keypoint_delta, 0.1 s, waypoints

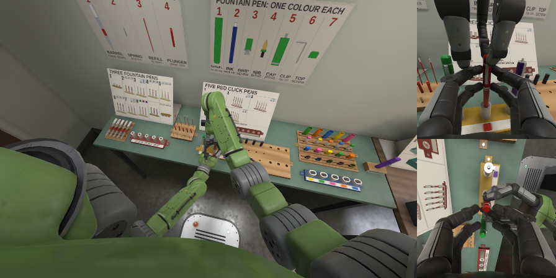R 20 690 427, 1 100 0, -10 0 -99, 22, tips 18 -20 146, 18 19 146, -18 18 146, -18 -18 146. L 36 738 422, 36 2 93, 93 0 -36, 10, tips 19 14 146, 18 -13 146, -18 -13 146, -18 14 146. Base. Camera 840, 0 86 52, 100 0 0

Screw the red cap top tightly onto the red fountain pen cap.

R502501492477499502520499499t500500500i500500500m500500500r500500500 L500499500491502504510502496t500494498i500510496m500507497r500491497 B500500500
